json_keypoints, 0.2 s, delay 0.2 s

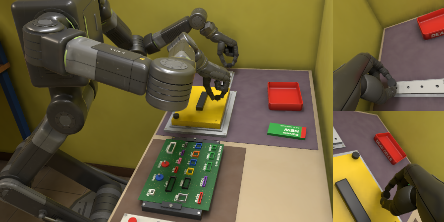R 456 -11 75, 2 1 -100, 97 23 2, 7, tips 15 31 124, 16 62 125, 7 44 65, -11 43 57, -22 41 52. L 535 295 47, 5 -20 -98, -99 -13 -3, 6, tips 15 -32 124, 16 -63 125, 7 -45 65, -10 -42 58, -22 -41 52. Base. Camera 362 -992 636, -7 85 -53, 99 2 -10
{"right": {"points": [453.1, -11.9, 194.5, 443.0, -14.3, 74.3, 469.0, -8.2, 74.9], "thumb": [15.3, 31.3, 124.1], "index": [15.6, 61.9, 125.0], "middle": [6.7, 44.0, 64.8], "ring": [-10.5, 42.5, 57.2], "little": [-21.9, 41.5, 52.4]}, "left": {"points": [529.4, 318.4, 164.4, 522.3, 293.0, 46.6, 548.6, 296.4, 47.2], "thumb": [14.9, -32.3, 124.0], "index": [15.6, -62.6, 124.8], "middle": [6.7, -45.0, 64.7], "ring": [-9.7, -41.7, 58.0], "little": [-21.7, -41.2, 52.3]}, "base": [0.0, 0.0, 0.000]}

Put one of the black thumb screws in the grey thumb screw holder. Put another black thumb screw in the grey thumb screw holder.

{"right": {"points": [452.9, -9.4, 194.5, 446.1, -10.9, 74.3, 465.5, -6.4, 74.8], "thumb": [16.0, 37.8, 122.5], "index": [16.4, 55.6, 123.2], "middle": [6.6, 44.0, 64.6], "ring": [-10.7, 42.8, 56.9], "little": [-21.6, 41.5, 52.5]}, "left": {"points": [529.0, 318.4, 157.0, 525.5, 293.8, 39.2, 545.4, 296.4, 39.8], "thumb": [15.5, -38.2, 122.6], "index": [16.5, -56.3, 123.0], "middle": [6.6, -44.5, 65.1], "ring": [-9.8, -41.4, 58.2], "little": [-21.1, -40.4, 52.9]}, "base": [0.0, 0.1, 0.000]}
